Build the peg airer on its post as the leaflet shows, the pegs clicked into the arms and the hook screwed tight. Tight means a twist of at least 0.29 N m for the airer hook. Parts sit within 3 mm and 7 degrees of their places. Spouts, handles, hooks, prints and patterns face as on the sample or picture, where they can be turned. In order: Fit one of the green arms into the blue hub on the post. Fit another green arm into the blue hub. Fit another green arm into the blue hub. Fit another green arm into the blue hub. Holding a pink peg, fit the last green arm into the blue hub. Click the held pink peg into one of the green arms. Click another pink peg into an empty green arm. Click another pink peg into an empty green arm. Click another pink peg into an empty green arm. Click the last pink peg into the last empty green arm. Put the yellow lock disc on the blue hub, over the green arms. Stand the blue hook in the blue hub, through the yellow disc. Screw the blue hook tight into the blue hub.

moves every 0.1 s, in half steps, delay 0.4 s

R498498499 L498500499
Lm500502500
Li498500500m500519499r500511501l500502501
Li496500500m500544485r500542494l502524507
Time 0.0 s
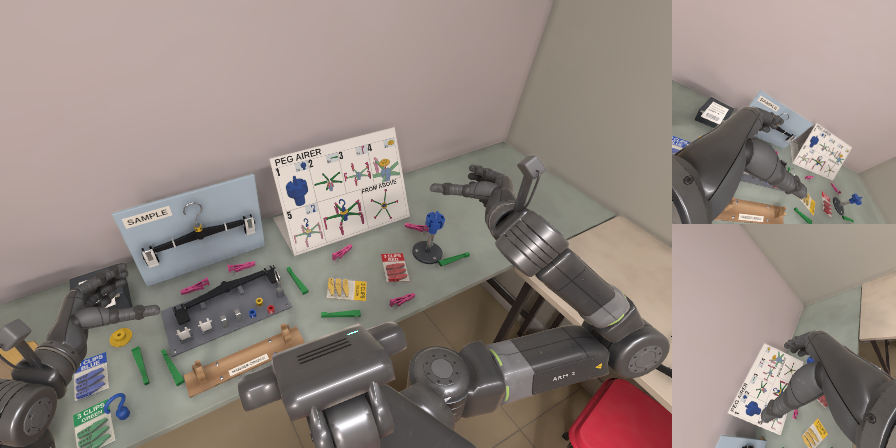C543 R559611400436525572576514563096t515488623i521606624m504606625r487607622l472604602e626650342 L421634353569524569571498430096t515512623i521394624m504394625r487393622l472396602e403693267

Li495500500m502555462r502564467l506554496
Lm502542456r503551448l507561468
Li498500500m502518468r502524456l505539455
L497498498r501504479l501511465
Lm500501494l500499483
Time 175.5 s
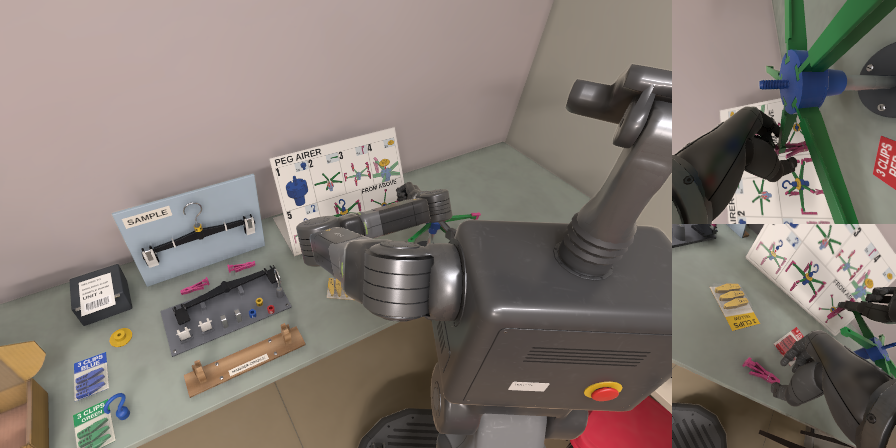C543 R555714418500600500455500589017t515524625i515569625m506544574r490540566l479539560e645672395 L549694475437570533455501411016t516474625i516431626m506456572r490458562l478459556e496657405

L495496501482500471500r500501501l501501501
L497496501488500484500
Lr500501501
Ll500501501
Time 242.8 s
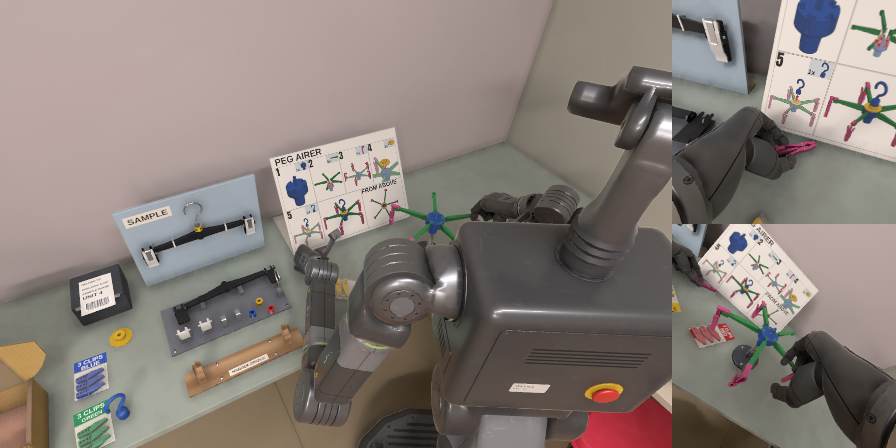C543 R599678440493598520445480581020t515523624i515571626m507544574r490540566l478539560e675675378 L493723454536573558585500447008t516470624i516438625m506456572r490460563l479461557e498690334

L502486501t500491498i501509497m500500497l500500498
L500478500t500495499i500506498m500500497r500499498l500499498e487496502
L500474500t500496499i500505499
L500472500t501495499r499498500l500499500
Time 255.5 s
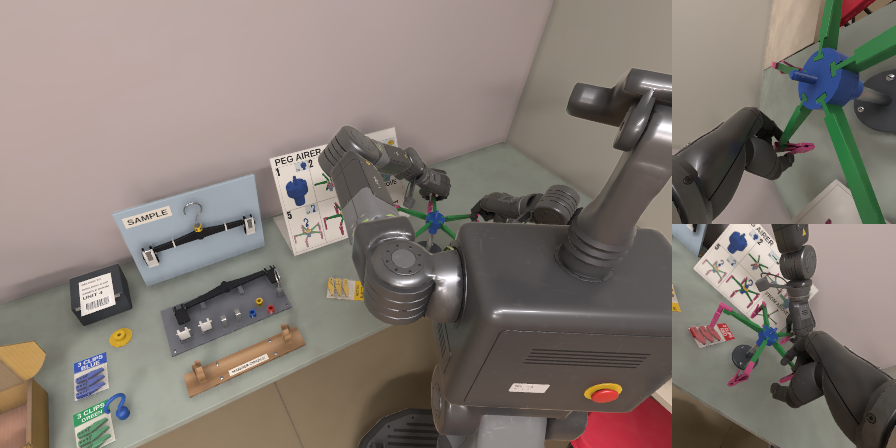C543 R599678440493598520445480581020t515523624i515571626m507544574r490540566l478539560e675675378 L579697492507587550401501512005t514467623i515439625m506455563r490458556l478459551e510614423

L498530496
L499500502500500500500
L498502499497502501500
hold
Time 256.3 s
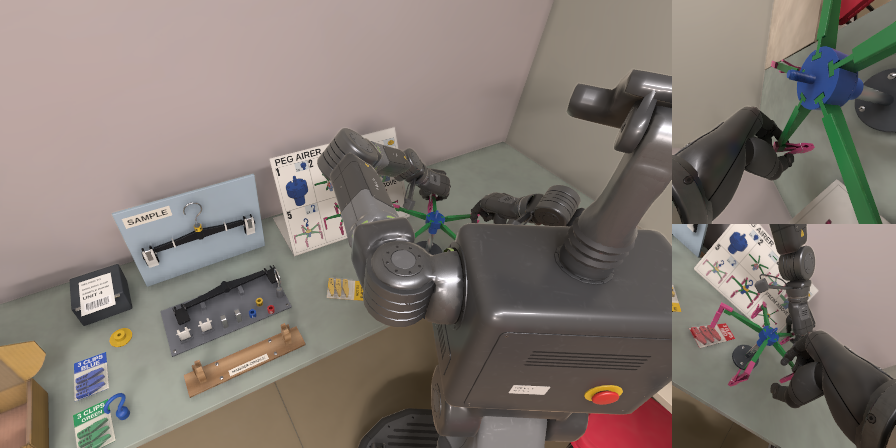C543 R599678440493598520445480581020t515523624i515571626m507544574r490540566l478539560e675675378 L579697492508586550401502512005t514467623i515439625m506455563r490458556l478459551e509615423

L496506495t502486496i503515495r500499500
L496502495t501500500i500499500r500501500
L498500496t500501500i500499500
Lt500501500i499499500
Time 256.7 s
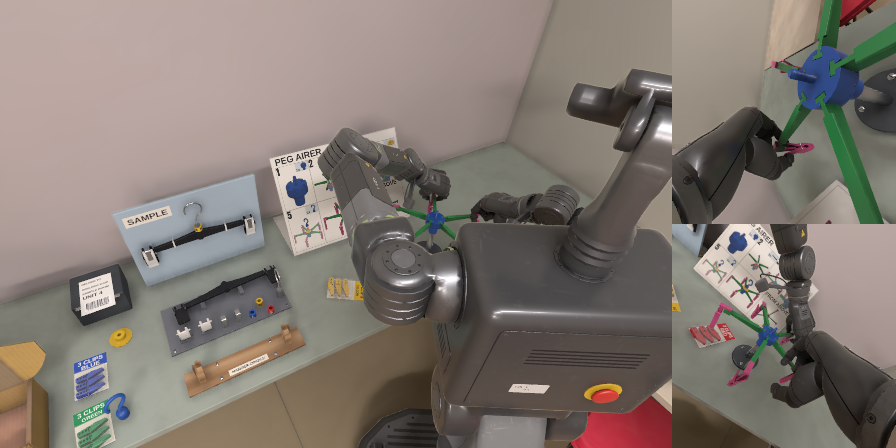C543 R599678440493598520445480581020t515523624i515571626m507544574r490540566l478539560e675675378 L580697492508586550401502512005t514467623i515439625m506455563r490458556l478459551e510615423

L499494495499500502500t501502500i500499500
L496482491t501504500i500497500m500500501r500500501
L497464485t501508500i500493499m500502504r500500503l501502503
L495448476t501503501i500498500m500501507r500501503l500502505
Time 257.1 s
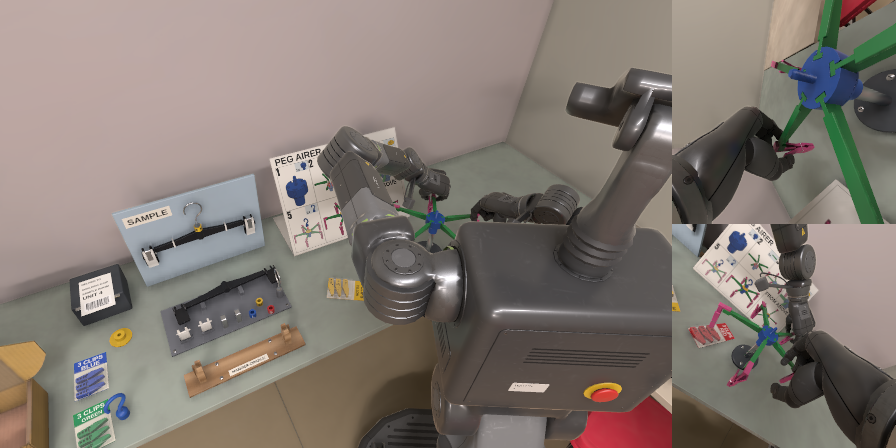C543 R599678440493598519445480581020t515523624i515571626m507544574r490540566l478539560e675675378 L579697492508587549401502512009t514469624i515436626m506455563r490458556l478459551e509614423

L486442469t500504501i500496500r500501506l500501504
L471446462m500500506r500501505l500500502
L451456458498498496500t500502500m500500505r500500503l500500502
L436466451497494489500m500500502r500500502
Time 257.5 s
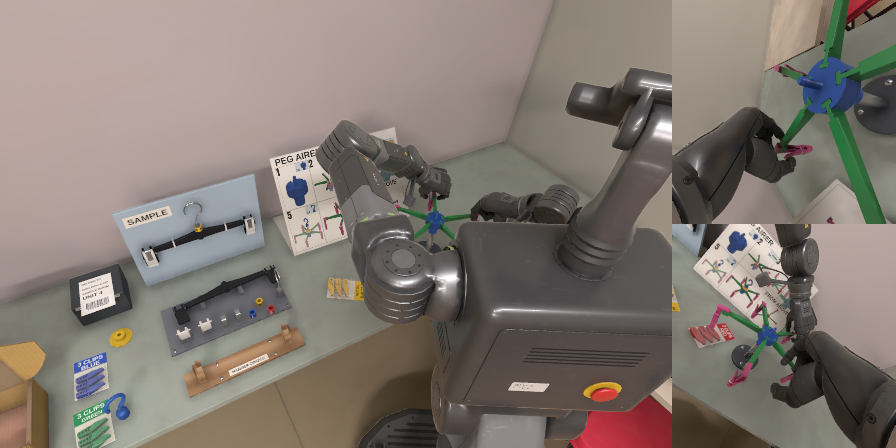C543 R599678440493598519445480581020t515523624i515571626m507544574r490540566l478539560e675675378 L579693490507587549401501512016t515475624i515432625m506457565r490459558l479460553e509611423

L430478450495488481500m500499502r500500502l500500502
L434484455493484473500
L435490457490480469500r500500502l501500502
L432492458490478469500
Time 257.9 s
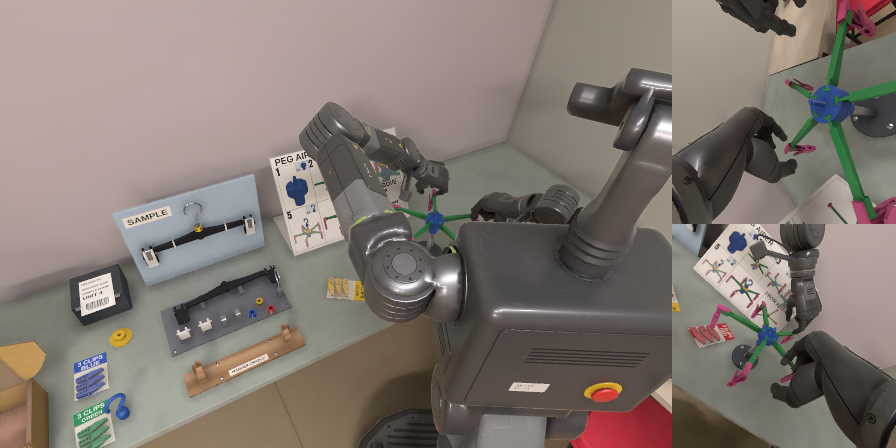C543 R599678440492598519445480581020t515523624i515571626m507544574r490540566l478539560e675675378 L573683483508587549401503511019t515477624i515429625m507457573r490460563l478460556e501600419

L425494454490478469500
L420494451490476469500l500500501
L415498448491476472500
L408498447492476474500
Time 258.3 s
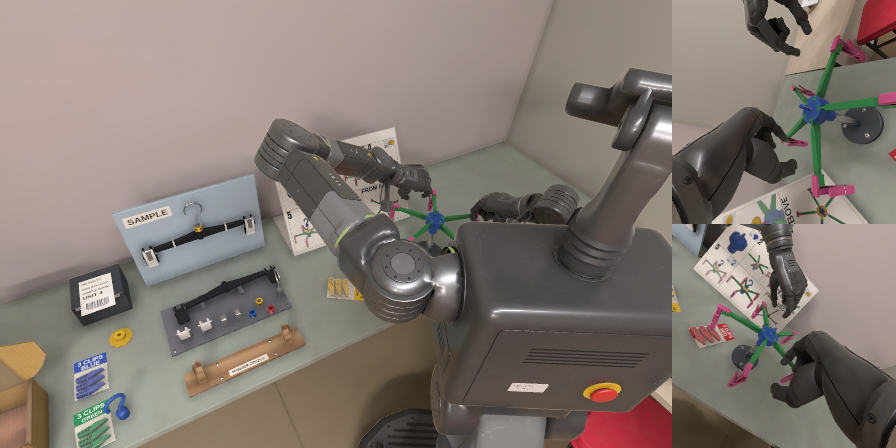C543 R599678440493598519445480581020t515523624i515571626m507544574r490540566l478539560e675675378 L560681474518587546402521499020t515477624i515429625m507456574r490460565l479461558e481603410

L405500445491478476500
L402500446491478476500
L402504446491476479500
L400504445492476482500
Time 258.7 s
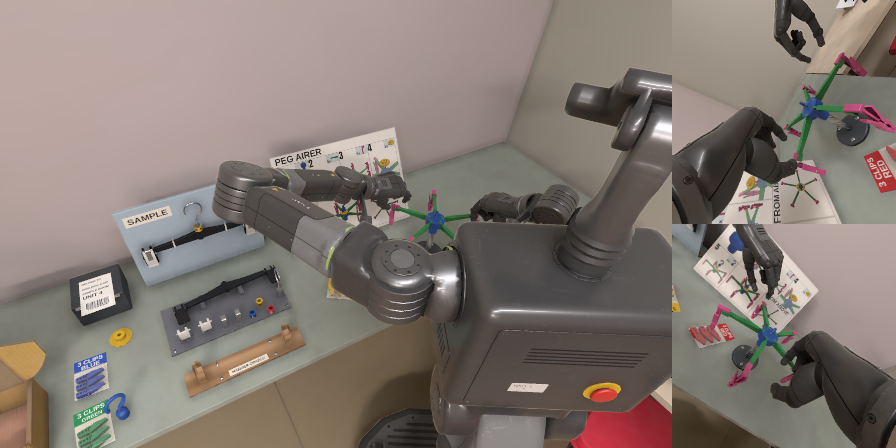C543 R599678440493598519445480581020t515523624i515571626m507544574r490540566l478539560e675675378 L546680465527585545409538484020t515477624i515429625m507456574r490460566l479461559e462614393

L400506445491476483500
L399506446491478483500
L398508448492478486500
L396508449491478488500
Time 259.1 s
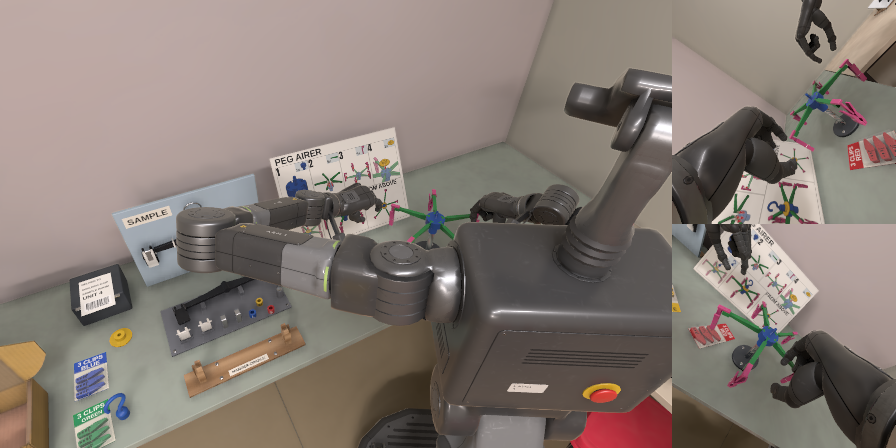C543 R599678440493598519445480581020t515523624i515571626m507544574r490540566l478539560e675675378 L525681453534583545421551466020t515477624i515429625m507456574r490460566l479461560e449621370

L396508449490478490500
L397508450492478491500
L428506465494484494500
L468504484
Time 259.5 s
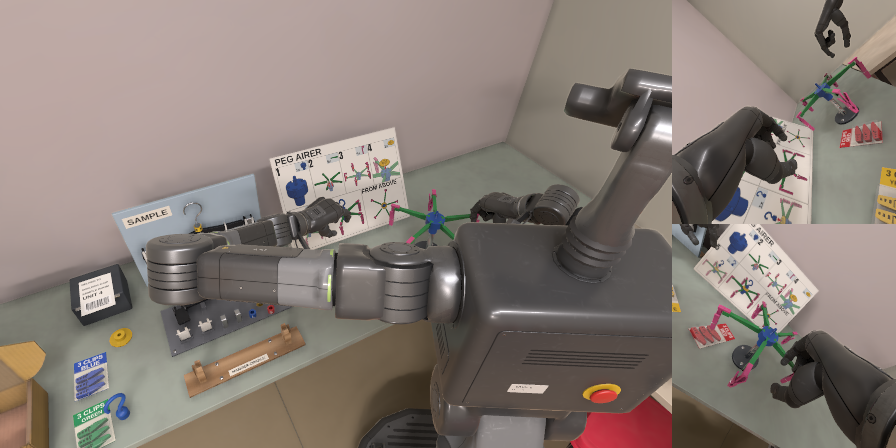C543 R599678440493598520445480581020t515523624i515571626m507544574r490540566l478539560e675675378 L507682443535581546432556453020t515477624i515429625m507456574r490460566l479461560e445618351

hold
hold
hold
hold
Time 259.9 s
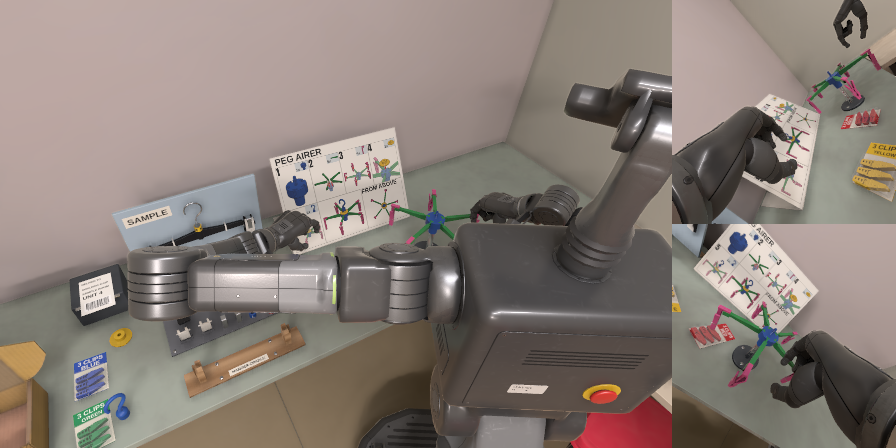C543 R599678440493598520445480581020t515523624i515571626m507544574r490540566l478539560e675675378 L488684433534581547443558441020t515477624i515429625m507456574r490460566l479461560e444611340

L503498499
L504498500
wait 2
L503498502
hold
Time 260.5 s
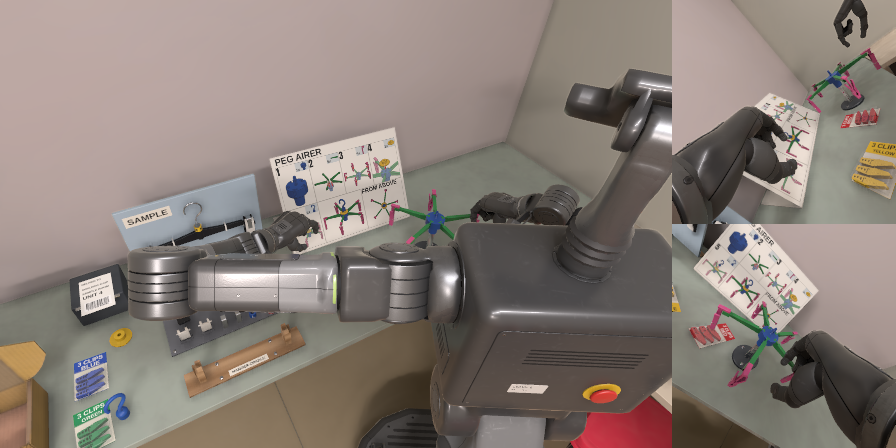C543 R599678440493598520445480581020t515523624i515571626m507544574r490540566l478539560e675675378 L488684434534582547443557441020t515477624i515429625m507456574r490460566l479461560e444611340

hold
L462504482498490496500
L422508464492482493500
L393512449490476494500e504478454
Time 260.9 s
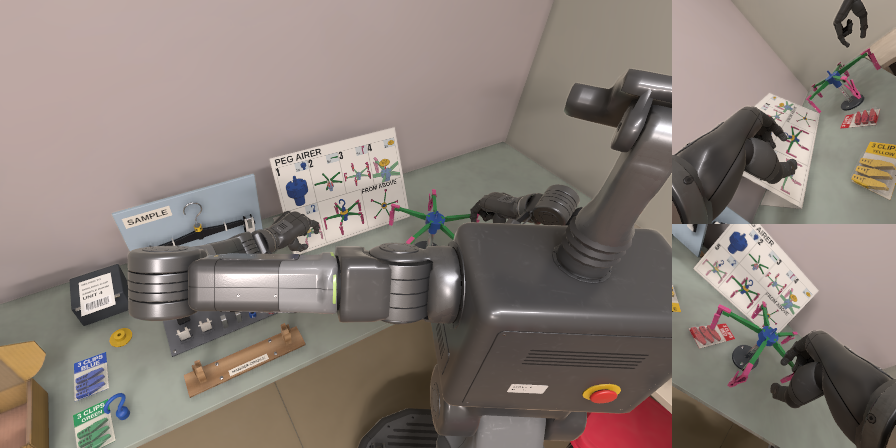C543 R599678440493598520445480581020t515523624i515571626m507544574r490540566l478539560e675675378 L488684434534582547443557441020t515477624i515429625m507456574r490460566l479461560e444611340

L395512450491478495500
L394514452490478497500
L394514452488478497500
L396514456487476499500
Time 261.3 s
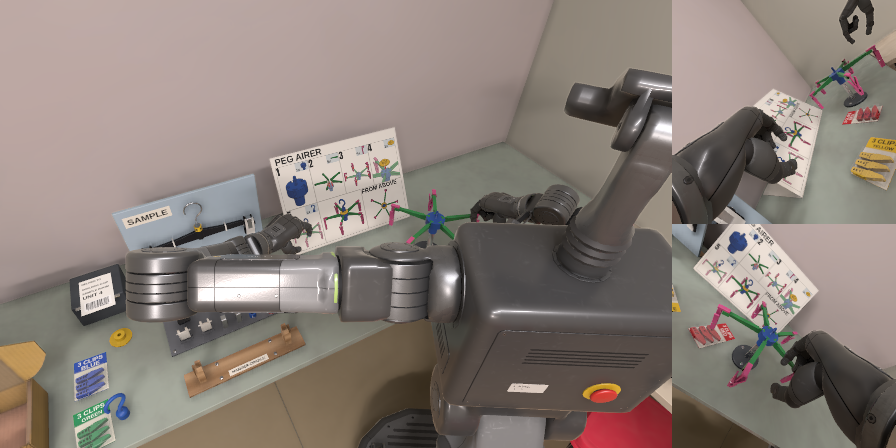C543 R599678440493598519445480581020t515523624i515571626m507544574r490540566l478539560e675675378 L484684432533582547446557438020t515477624i515429625m507456574r490460566l479461560e445609337

L396514456487476502500
L395516458486476504500
L395516458486478504500
L397516459486476504500
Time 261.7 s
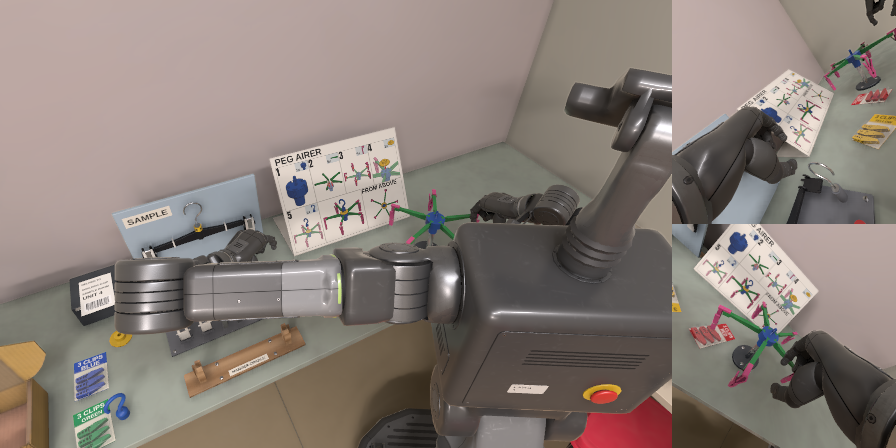C543 R599678440493598520445480581020t515523624i515571626m507544574r490540566l478539560e675675378 L460688420529584546460554426020t515477624i515429625m507456574r490460566l479461560e446606330

L398518461487476506500
L399518462484476507500
L399518462482476511500
L402518466481474512500e496512511
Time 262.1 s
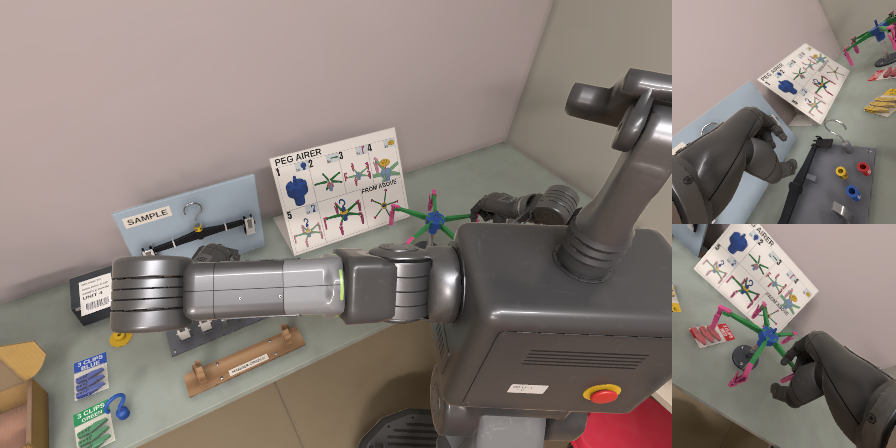C543 R599678440493598520445480581020t515523624i515571626m507544574r490540566l478539560e675675378 L438691411521588542472547416020t515477624i515429625m507456574r490460566l479461560e446603329

L403520467481474512500e497514512
L407520469480474514500
L409520470479474516500
L414522473478474517500
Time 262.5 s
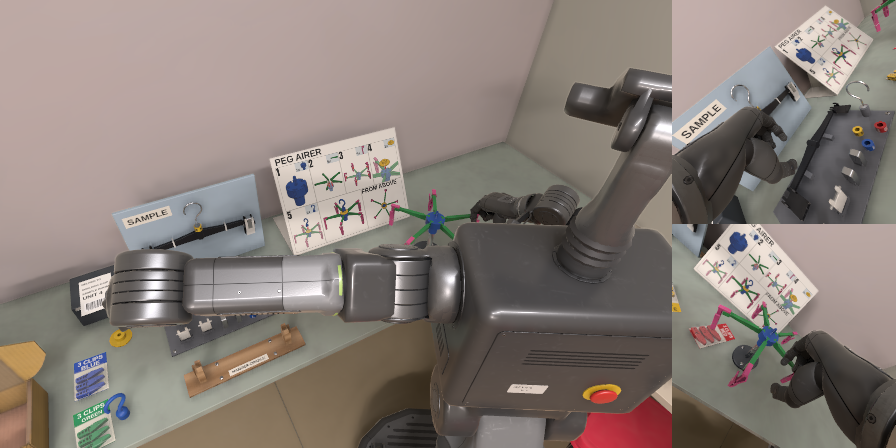C543 R599678440493598520445480581020t515523624i515571626m507544574r490540566l478539560e675675378 L418695403511593536485537408020t515477624i515429625m507456574r490460566l479461560e446604331

L422522475478474517500
L429522479476474518500
L436520483475474520500
L445520487474474522500
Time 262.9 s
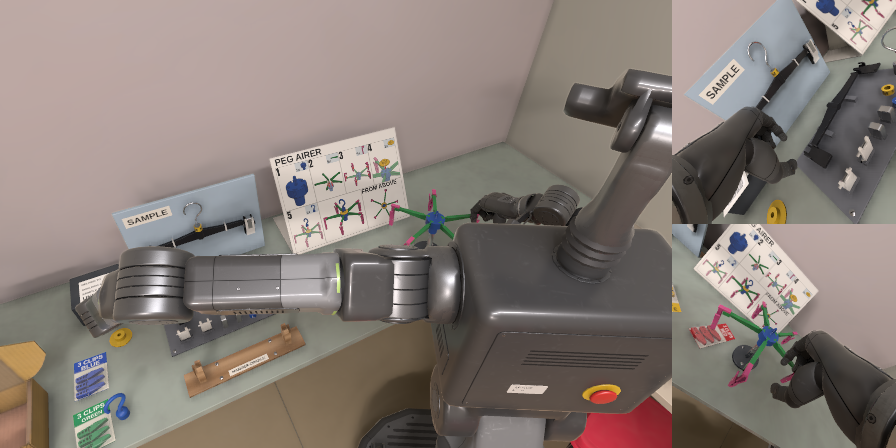C543 R599678440493598520445480581020t515523624i515571626m507544574r490540566l478539560e675675378 L398700395497597524499524403020t515477624i515429625m507456574r490460566l479461560e445606334

L451522488476476521500
L458528489485486514500
L459532490
L475522495
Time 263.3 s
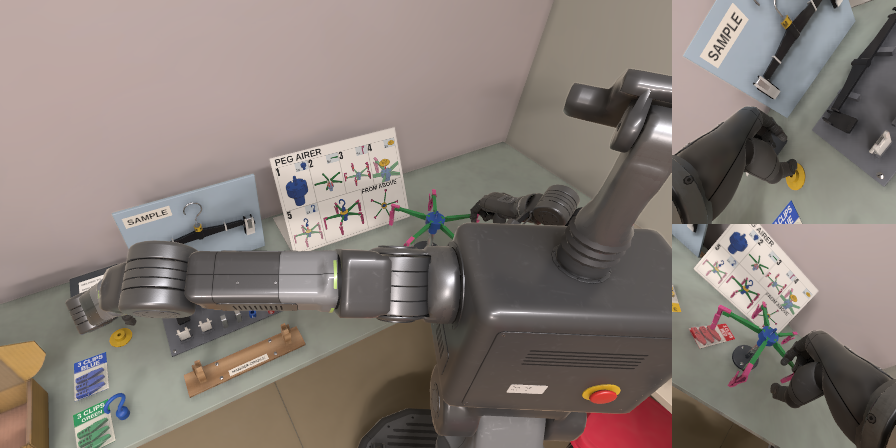C543 R599678440493598520445480581020t515523624i515571626m507544574r490540566l478539560e675675378 L385704391486599509512511401020t515477624i515429625m507456574r490460566l479461560e445609338

L489508498
hold
hold
hold
